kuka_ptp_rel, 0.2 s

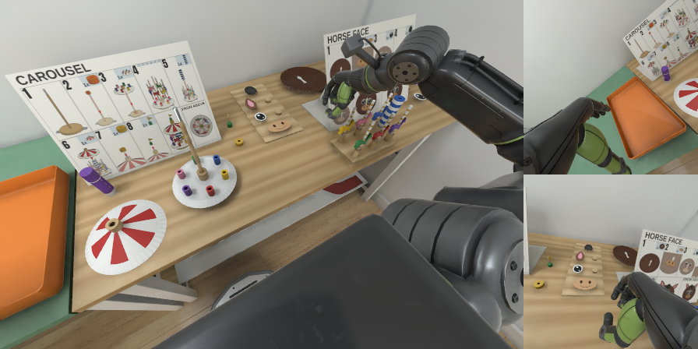R joints 129 102 -111 128 73 -73 63, 391 -397 167, 17 29 -94, 88 -47 1, 14, tips 17 26 106, 17 66 108, 7 44 74, -10 40 66, -22 39 60. L joints -33 85 83 107 92 -103 12, 329 482 301, -1 0 -100, -100 0 1, 96, tips 15 12 123, 21 -106 124, 4 -106 125, -13 -107 122, -28 -104 102. Torso joints 327. Base. Head -29 54. Camera 83 -35 486, 51 -28 -81, -48 -88 0

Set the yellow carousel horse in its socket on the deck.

R: PTP_REL {A1 2.12, A2 3.46, A3 1.62, A4 -7.04, A5 4.24, A6 -2.17, A7 -12.80}
R: GRIP(9.9)
R: SET_thumb({thumb_x 0.1, thumb_y 0.9, thumb_z -1.0})
R: SET_index({index_x 1.3, index_y -3.7, index_z -1.2})
R: SET_middle({middle_x -1.2, middle_y -0.1, middle_z -1.5})
R: SET_ring({ring_x 0.0, ring_y 0.0, ring_z -1.5})
R: SET_little({little_x 0.8, little_y 0.1, little_z -1.5})
L: PTP_REL {A1 -0.02, A2 -0.09, A3 -0.03, A4 0.07, A5 -0.03, A6 0.05, A7 -0.02}
